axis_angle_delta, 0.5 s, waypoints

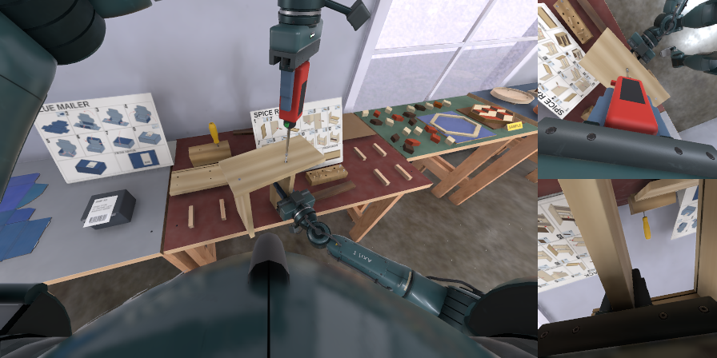R 497 -36 938, 88 48 1, -48 88 2, 16. L 477 -47 1235, 0 0 -100, -87 49 0, 42. Base. Head 0 49. Camera 108 0 1404, 66 0 -75, 0 -100 0

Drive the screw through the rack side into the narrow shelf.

right position: 0.0 0.0 0.2; rotation: 0.88 0.47 -0.01 1.1; gripper: 0.0
left position: 0.0 0.0 -0.9; gripper: 3.2
base: 0.0 0.0 0.0
head: 0.0 -0.1
